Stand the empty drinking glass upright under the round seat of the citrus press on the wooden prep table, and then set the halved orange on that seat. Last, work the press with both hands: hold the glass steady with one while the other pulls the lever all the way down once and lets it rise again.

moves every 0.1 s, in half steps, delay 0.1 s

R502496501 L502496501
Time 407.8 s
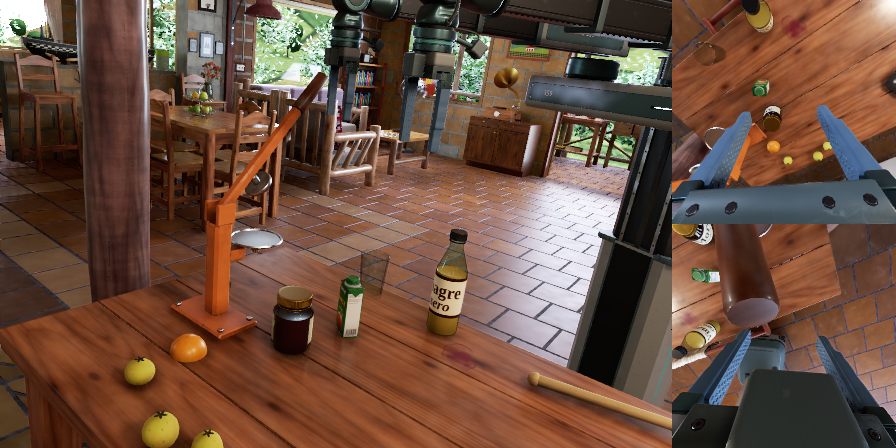C519 R505539541499600500461499592080e530476551 L539539464500600500539500408080e563476473

R506496500497498503500 L507496504504494501500
R511496499495496506500 L516496509511484499500
R517494499491496511500 L525494511517478499500
R518492497487494515500 L528492513521474497500
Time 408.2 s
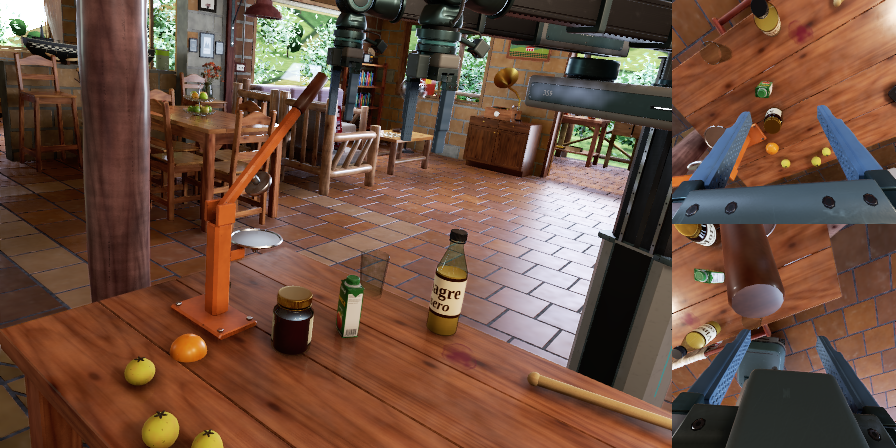C519 R507539541495600496459501591080e534476553 L542539465500600508549507413080e565476470

R521490497487492518500 L530490515523470498500
R525488495486492520500 L528488516523468498500
R526486494483492520500 L528486516524470497500
R525482495483490520500 L530484515524470497500
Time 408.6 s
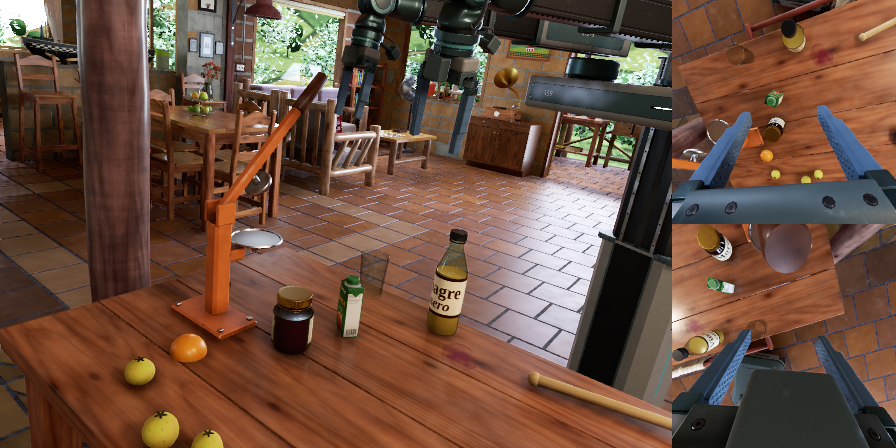C519 R511537540481597485453505588080e547476559 L548537468499597525568519429080e572476464

R525480495483490520500 L527480515523470498500
R525478495484492518500 L527478515523470498500
R527476496485492521500 L527478515523470498500
R527472496485490521500 L527476515523470498500
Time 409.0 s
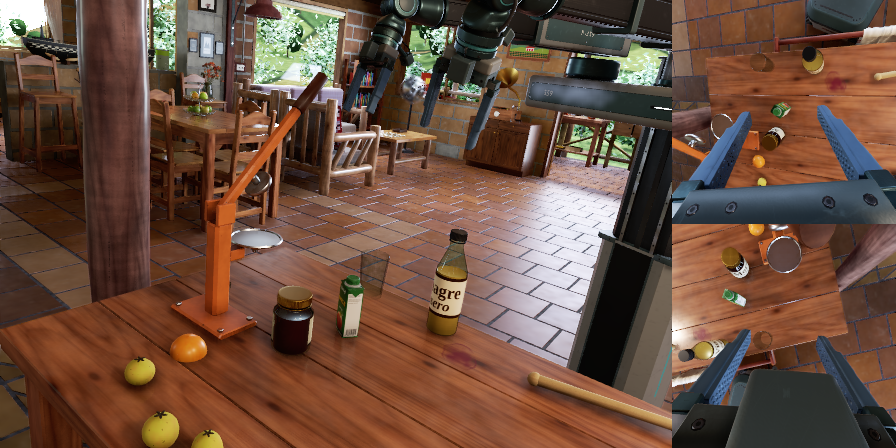C519 R517533538469591472446507584080e561476566 L554533471493591541582529451080e580476458

R527470496483490520500 L527474515524470497500
R525468495483492520500 L528474513524470497500
R525468495483492520500 L525474514523470498500
R527464496483490520500 L525472514523470498500
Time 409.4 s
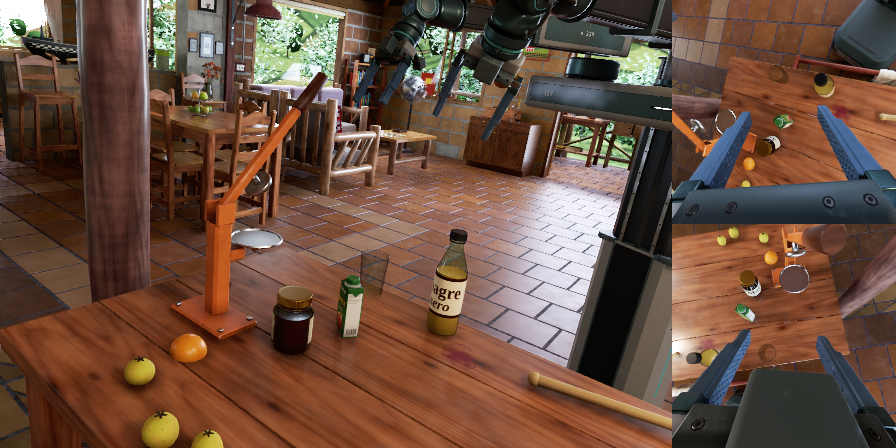C519 R522527537458581459439508579080e573476572 L559528474484583553592533477080e591476454

R527462496483490520500 L525468514523470498500
R527460496483492520500 L525468514523470498500
R528458495484492518500 L527468512523470498500
R528456495485490521500 L525468511523470498500
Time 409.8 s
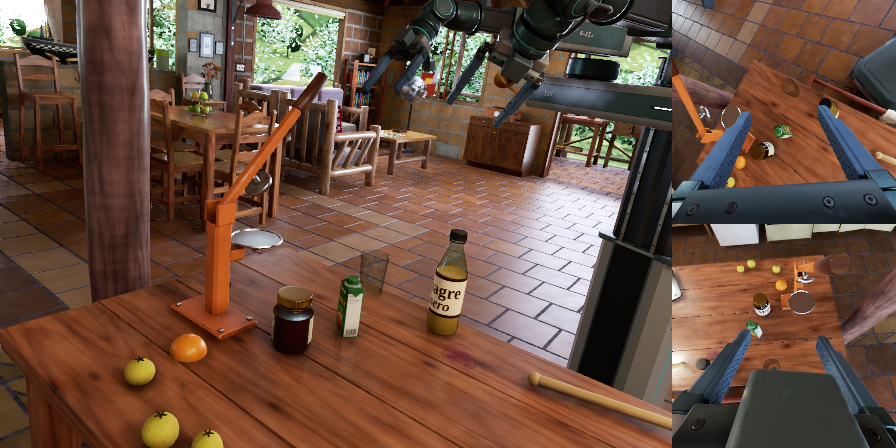C519 R528519536450568447432508573080e583476578 L565522477472573562594533504080e603476453

R528454495485490521500 L525466511523470498500
R528454498483490520500 L524466512524470497500
R528452498483490520500 L525468511524470497500
R528450498483492520500 L525468511523470498500
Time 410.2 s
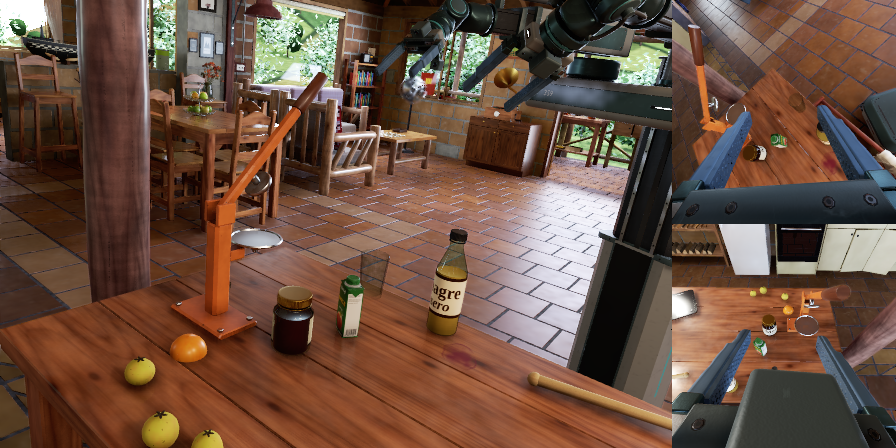C519 R533509535445553436426505567080e592476584 L570515479459563566591527531080e615476453

R529450496483492520500 L525466511523470498500
R529450496483490520500 L525466511523470498500
R527454496484490518500 L526468509523470498500
R523458498487492515500 L525468508523470498500
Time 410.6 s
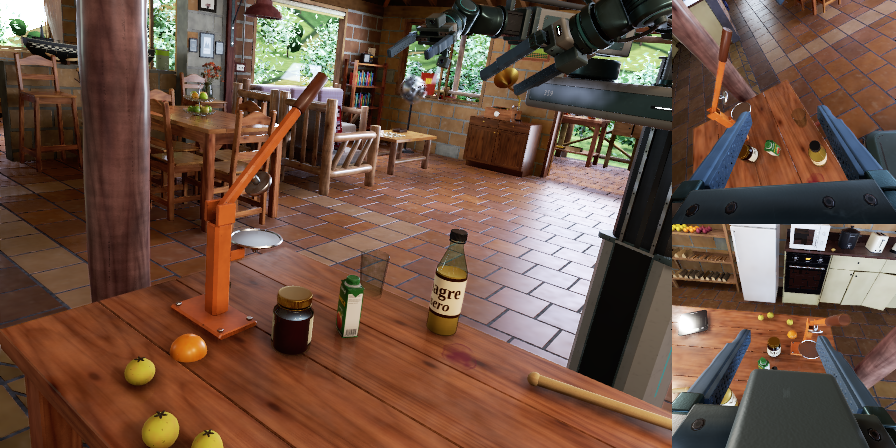C519 R539499534443538427421501561080e599476588 L575509480444553564581518556080e628476457

R516472500491496511500 L523470509523470498500
R507486501 L525470508523470498500
L525472508521472500500
L523476507520474498500
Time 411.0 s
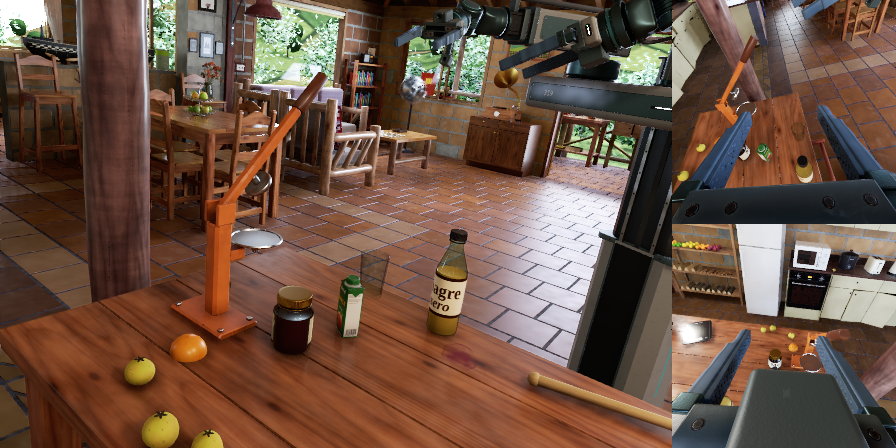C519 R541496533443532424420500560080e601476589 L580503482431543558567505574080e640476463

L515484504514482499500
L507490504
L502496501
L502498501500500500500
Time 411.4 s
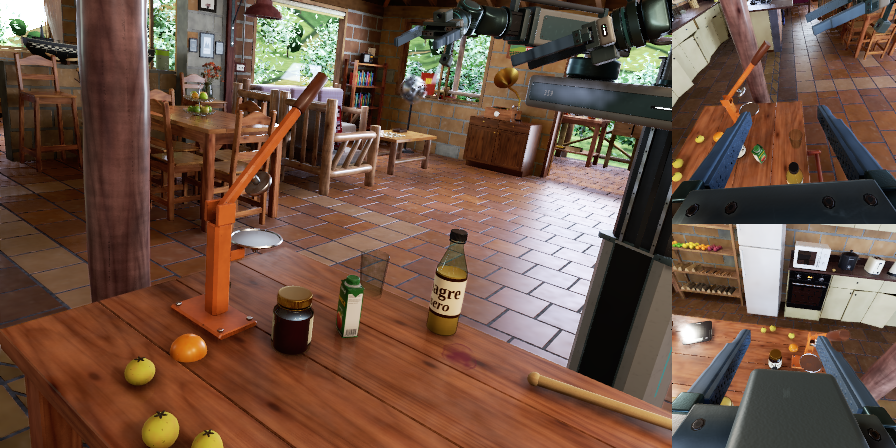C519 R541496533443532424420500560080e601476589 L582501482427540555560500580080e645476465

hold
hold
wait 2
R505498504 L503498503
hold
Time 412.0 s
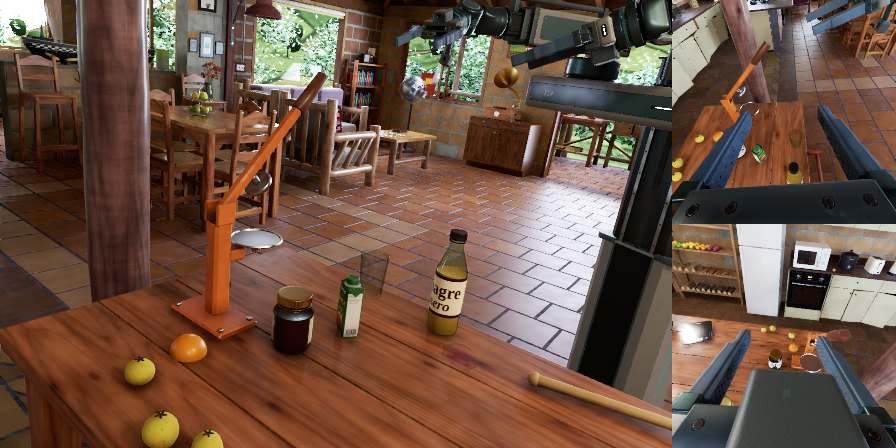C519 R541496534443532424420500560080e601476589 L582501482427540555560500580080e645476466

R503496503 L503496503
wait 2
R502498501 L502498501
R502504501e500506500 L502504501e500506500
R503514500e500516500 L502514501e502516501
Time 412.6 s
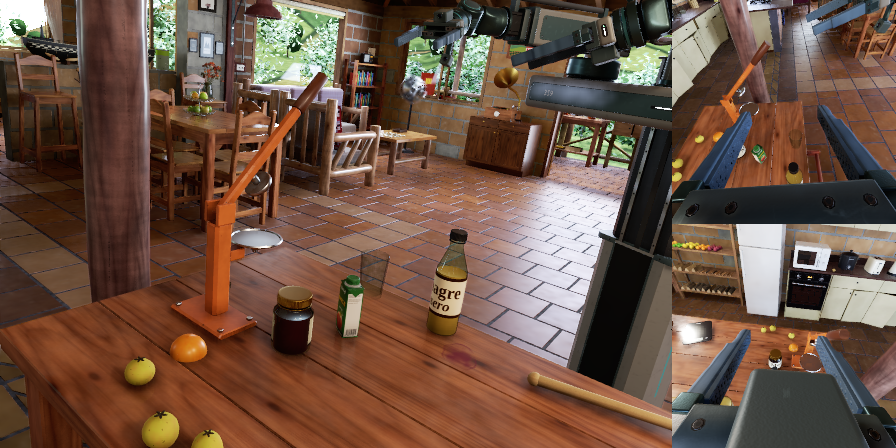C519 R541496534443532424420500560080e601476589 L582501483427540555560500580080e645476466

R503524500e500526500 L503524503e502526501
R502532501e500536500 L503532503e502536501
R503542503e500540500 L502542501e499540502
R503550503e498544499 L502550501e499544502
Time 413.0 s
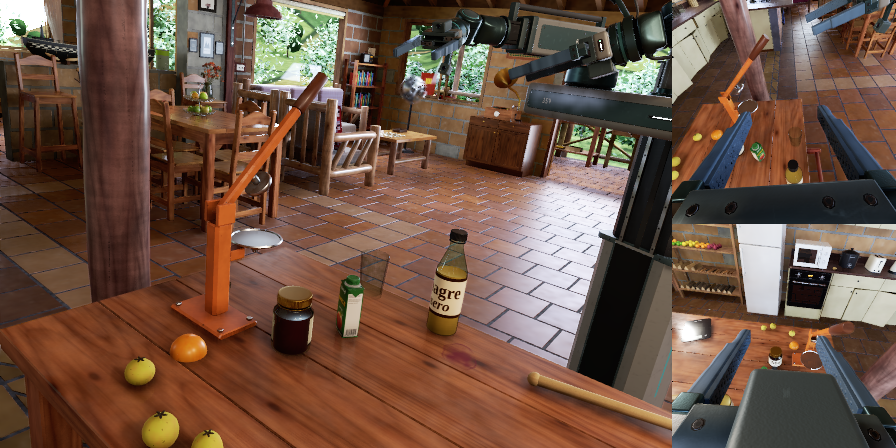C519 R541504534443532424420500560080e602483589 L582509483427540555560500580080e645483466

R502552501e498544499 L502552501e499544502
R502548501e498542499 L502548501e499542502
R502548501e498542499 L502548501e499542502
R502546501e500542500 L502546501e500542500
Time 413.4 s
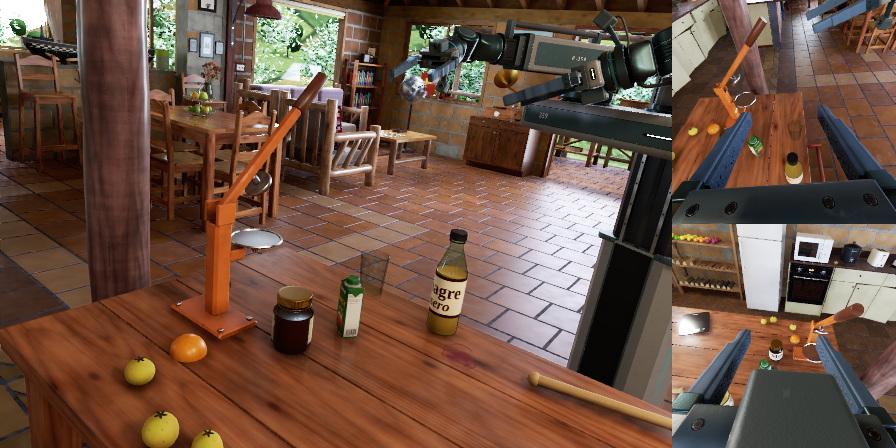C519 R541515534444534425420500560080e601493589 L582520483428542555560500580080e645493466

R502544501e500542500 L502544501e500542500
R503546503e500542500 L503546503e502542501
R503546503e500542500 L503546503e502542501
R502546501e500544500 L502546501e500544500
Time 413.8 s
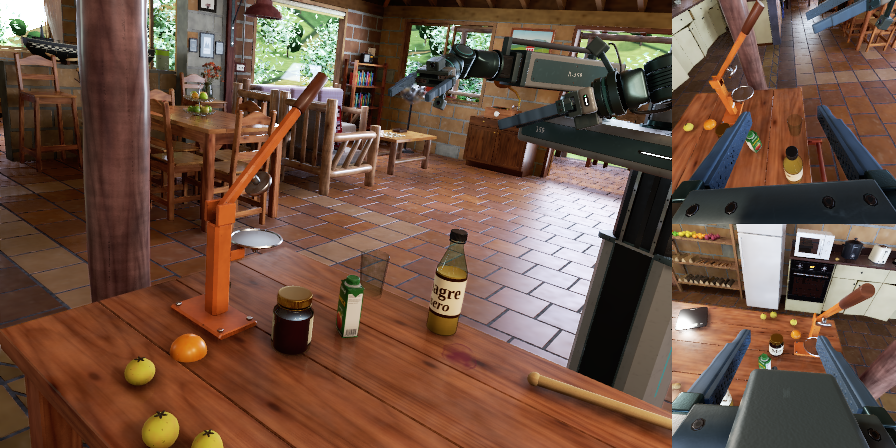C519 R542525534444534425420500560080e602503589 L582530483428542555560500580080e645503466

R502544501e498542499 L502544501e500542500
R502546501e500544500 L502546501e500544500
R502544501e500542500 L503544500e500542500
R502548501e498542499 L502548501e500542500
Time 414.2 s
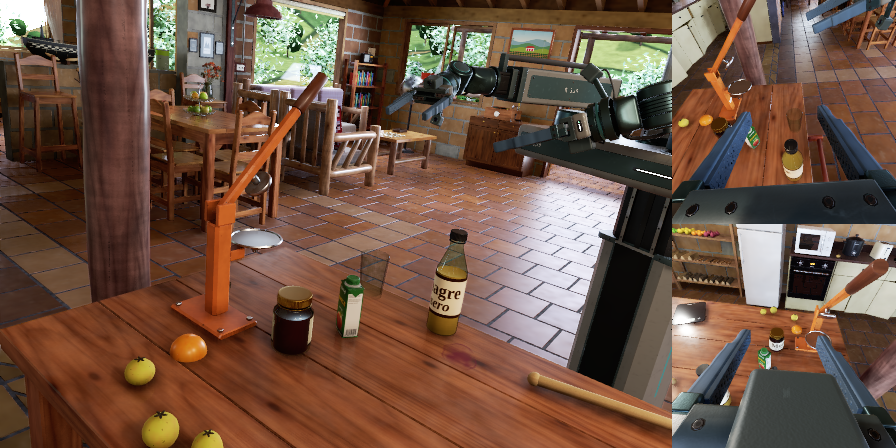C519 R541535534443533425420500560080e601513589 L582540483427541555560500580080e645513466

R502546501e500544500 L502546501e500544500
R502544501e500544500 L502544501e500544500
R502546501e500542500 L502546501e500542500
R502544501e500544500 L502544501e500544500
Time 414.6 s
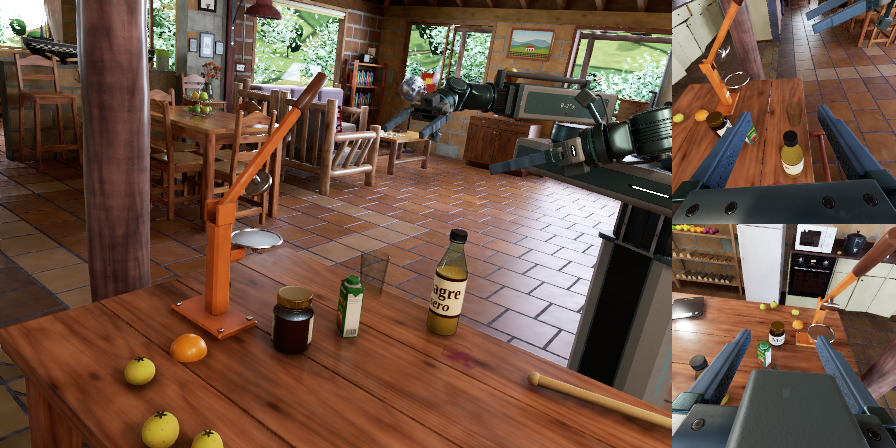C519 R541545534443534425420500560080e601523589 L582550483427542555560500580080e645523466

R502536501e502542501 L502538501e503542500
R503526503e503536503 L504528501e503536500
R503514503e502520501 L503514503e503520500
Re500506500 L502502501e500506500
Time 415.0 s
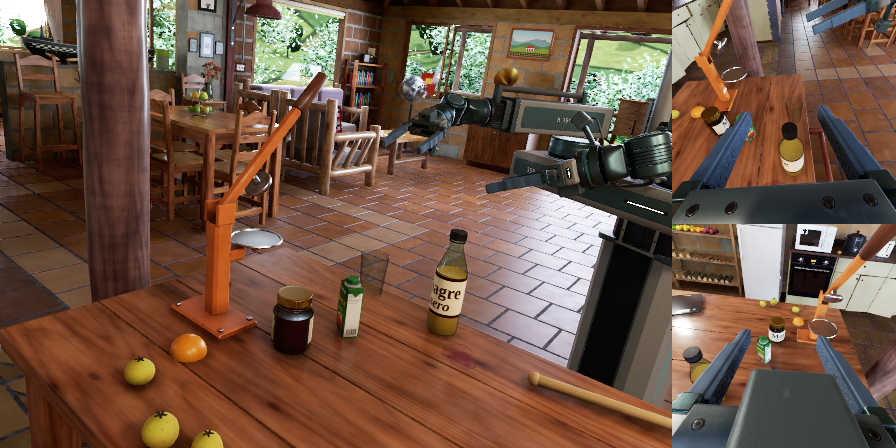C519 R541551534443532424420500560080e602531589 L582556483427540555560500580080e645531466

R502498501
hold
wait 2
R502504501e500508500 L502504501e500508500
R502514501e500516500 L502514501e500516500
